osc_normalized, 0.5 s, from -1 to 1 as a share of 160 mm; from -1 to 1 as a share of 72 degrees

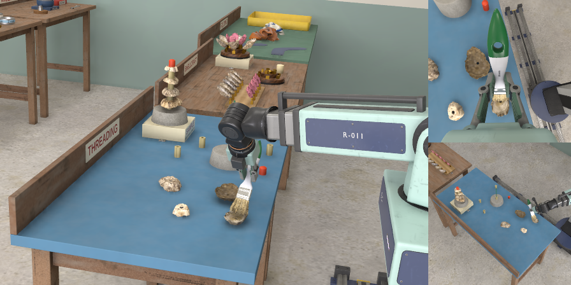R 472 -336 112, -11 -57 -81, -98 20 0, 19. Base. Camera 299 1162 730, 17 -93 -33, -98 -20 7

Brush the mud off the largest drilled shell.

[0.001, -0.007, 0.001, 0.000, 0.000, 0.000, 1.00, 0.000, 0.000, 0.000]
